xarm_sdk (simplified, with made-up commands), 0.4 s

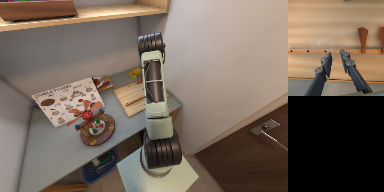R 556 -285 132, 26 8 -96, 25 -97 -1, 26. Base. Camera -13 93 788, 56 -35 -74, -53 -85 0
arm.set_servo_cartesian([555.7, -284.6, 132.3, -179.2, -15.6, 14.3])
arm.set_gripper_position(162)
base.move(0.0, 0.0, 0.0)

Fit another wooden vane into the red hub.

arm.set_servo_cartesian([569.3, -366.6, 100.2, -180.0, -15.2, 1.1])
